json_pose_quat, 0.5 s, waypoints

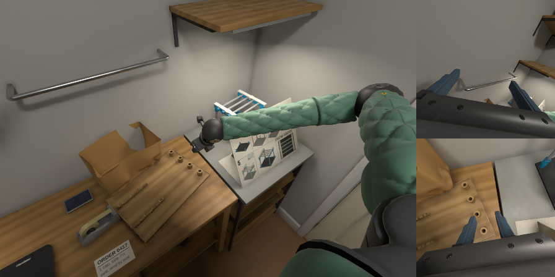R 705 -211 154, 48 14 -87, 30 -95 1, 42. L 620 333 679, 91 -40 -7, -39 -92 6, 110. Base. Head -22 45. Camera 136 -28 811, 65 -26 -71, -37 -93 0
{"right": {"position": [0.705, -0.211, 0.154], "rotation": [0.033, -0.955, -0.148, -0.254], "gripper": 0.042}, "left": {"position": [0.620, 0.333, 0.679], "rotation": [0.160, 0.721, -0.127, 0.662], "gripper": 0.110}, "base": [0.000, 0.000, 0.000], "head": [-0.381, 0.781]}

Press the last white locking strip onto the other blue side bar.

{"right": {"position": [0.631, -0.205, 0.074], "rotation": [0.043, -0.941, -0.133, -0.308]}, "left": {"rotation": [0.159, 0.722, -0.127, 0.662]}, "base": [0.000, 0.000, 0.001], "head": [-0.379, 0.780]}
